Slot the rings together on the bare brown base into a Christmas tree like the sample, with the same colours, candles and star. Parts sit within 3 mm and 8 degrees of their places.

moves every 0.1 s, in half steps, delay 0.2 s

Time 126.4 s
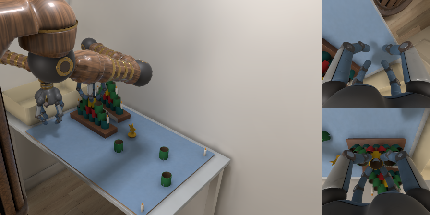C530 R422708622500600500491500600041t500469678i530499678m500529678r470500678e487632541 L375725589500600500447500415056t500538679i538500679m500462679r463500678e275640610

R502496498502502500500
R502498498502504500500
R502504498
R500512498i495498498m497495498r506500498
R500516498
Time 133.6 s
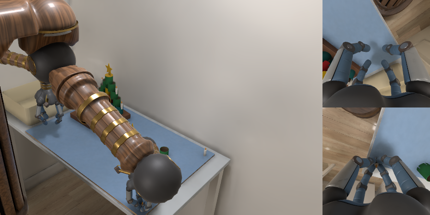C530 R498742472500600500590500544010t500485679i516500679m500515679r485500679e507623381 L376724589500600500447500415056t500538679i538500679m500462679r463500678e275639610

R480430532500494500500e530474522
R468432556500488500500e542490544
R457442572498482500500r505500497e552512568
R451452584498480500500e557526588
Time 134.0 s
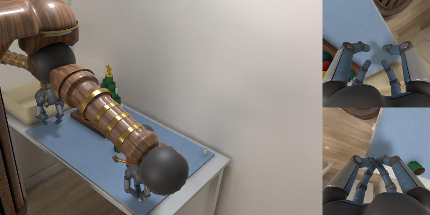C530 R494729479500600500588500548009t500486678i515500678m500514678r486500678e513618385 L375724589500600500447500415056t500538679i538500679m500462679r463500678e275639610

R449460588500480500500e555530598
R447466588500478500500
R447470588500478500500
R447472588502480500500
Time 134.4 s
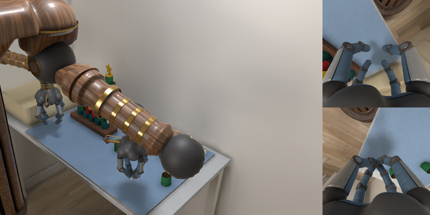C530 R484720498500600499579500561009t500486678i514500678m500514678r486500678e525624406 L376724589500600500447500415056t500538679i538500679m500462679r463500678e275639610

R447474588502482500500
R447476590500482500500e525528632
R447478590500480500500e517522636
R447480590502480500500e507520630
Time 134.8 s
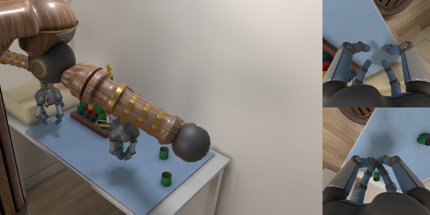C530 R473714518500600500569500572009t500486678i514500678m500514678r486500678e531631434 L375724589500600500447500415056t500538679i538500679m500462679r463500678e275639610

R447480590502482500500
R447480590500482500500
R447480590502482500500
R447482588502482500500e481502618
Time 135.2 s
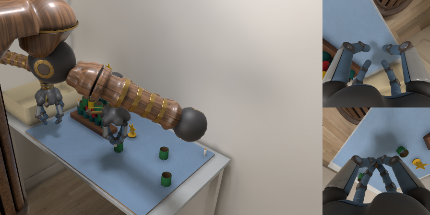C530 R461710539500600499558501581009t500486678i514500678m500514678r486500678e531636463 L375724589500600500447500415056t500538679i538500679m500462679r463500678e274639610

R447482588502480500500e477494616
R447482590502480500500e471494610
R447484590502482502500e465492604
R449484588502482502500e461490600
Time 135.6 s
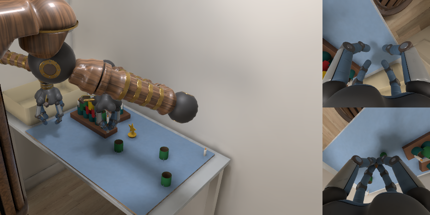C530 R449706559501600499545501589009t500486678i514500678m500514678r486500678e526635490 L375724589500600500447500415056t500538679i538500679m500462679r463500678e274639610

R449484588502482500500e459486596
R449486588502482500500e453486592
R449486590504480500500e451480588
R449486590504480500500e447480584
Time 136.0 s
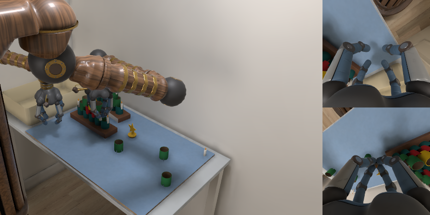C530 R438703579500600499533501595009t500486678i514500678m500514678r486500678e516632512 L375724589500600500447500415056t500538679i538500679m500462679r463500678e274639610

R449486590502480500500e443480580
R449486590502480502500e439480576
R451488590504480502500e437478572
R451490588504480500500e434476570
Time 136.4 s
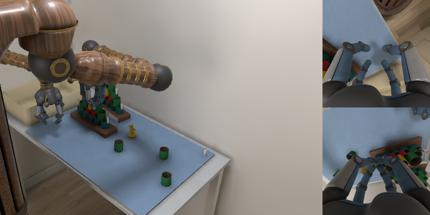C530 R428701597500600499519501598009t500486678i514500678m500514678r486500678e507629527 L375725589500600500447500415056t500538679i538500679m500462679r463500678e274639610

R451490588502480500500e428478565
R451490588502480500500e424478561
R453494584504480500500e424478555
R462498570504482500500i494499497m499495497r504499498
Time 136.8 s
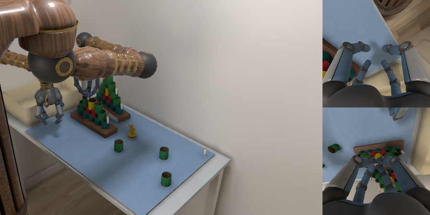C530 R416698618500600498504502600009t500486678i514500678m500514678r486500678e491624542 L375724589500600500447500415056t500538679i538500679m500462679r463500678e275640610

R472500556504486500500
R486506534504492500500
R496510516504496500500
R502508504
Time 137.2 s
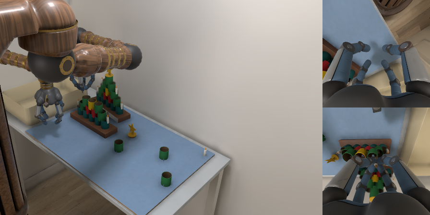C530 R407699633500600499491501600009t500486678i514500678m500514678r486499678e474620554 L375725589500600500447500415056t500538679i538500679m500462679r463500678e275640610

hold
hold
hold
hold
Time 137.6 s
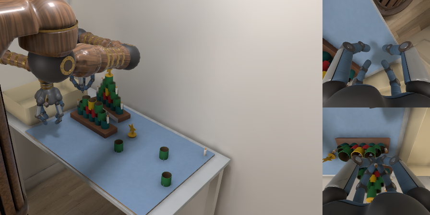C530 R407700634500600500490500600009t500486678i514500678m500514678r486499678e474620554 L375725589500600500447500415056t500538679i538500679m500462679r463500678e275640610

hold
hold
R504498494
hold
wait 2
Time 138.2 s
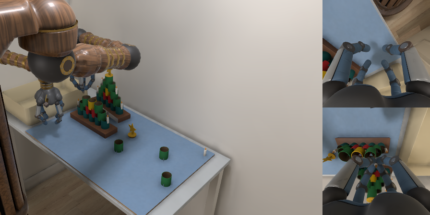C530 R408700634500600500491500600009t500486678i514500678m500514678r486499678e474621553 L375725589500600500447500415056t500538679i538500679m500462679r463500678e275640610

hold
Rm501495497r505500498
hold
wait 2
R502504498496498500500
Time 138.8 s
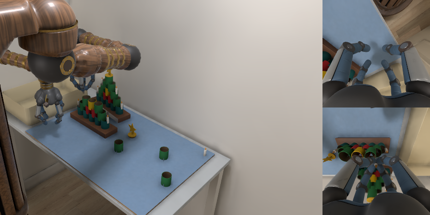C530 R408700634500600500491500600009t500486678i514499678m500514678r486499678e474621553 L375725589500600500447500415056t500538679i538500679m500462679r463500678e275640610

R502512498494498502500
R502516498496498502500
R502516498
R500516496
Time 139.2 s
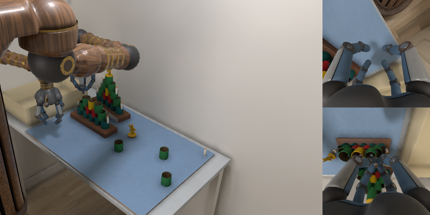C530 R408702634499600497490503599009t500486678i514499678m500514678r486499678e473622554 L375725589500600500447500415056t500538679i538500679m500462679r463500678e275640610

R498514496i496499498m500497498r503500498
R500512496t500501499i499500499m500499499r501500499
R500510496t500499500i501500500m500501500r499500500e494500502
R500508496t500499500i501500500m500501500r499500500
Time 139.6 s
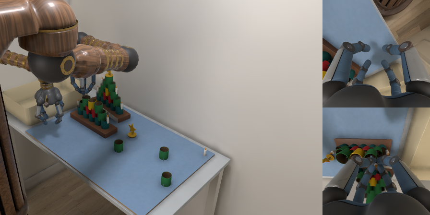C530 R408706634499600497489503599009t500486678i514499678m500515678r486500678e472624553 L375725589500600500447500415056t500538679i538500679m500462679r463500678e275640610

R500502498t500498500i502500500m500502500r498500500
Rt500497500i502500500m500502500r497500500
Rt500496500i503500500m500503500r496500500
R500498496i504500500m500503500r496500500 L502492496
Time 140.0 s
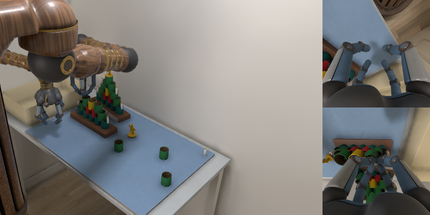C530 R408707634499600497489503599013t500483678i516499678m500516678r484500678e472623553 L375725589500600500447500415056t500538679i538500679m500462679r463500678e275640610

R500496496m500503501 L506488496
R502484496t500499501i502500501r498500501 L518486494
R502468498m500502501 L534488490
R506440496t500499500 L550492486
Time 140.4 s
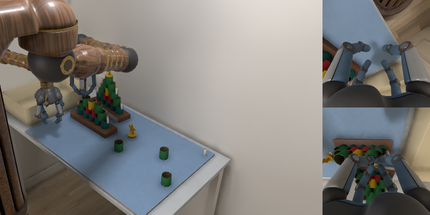C530 R408707634499600497489503599020t500480678i520499678m500520678r480500678e472623553 L376723589500600500447500415056t500538679i538500679m500462679r463500678e276640611

R514418492500502500500e520460504 L560496482
R534410484500504500500e538456496 L566498480
R554416474500508500500t500497500i503501500m500503500r497500500e552464484 L570498480
R576436467500512498500e564476470 L572500481
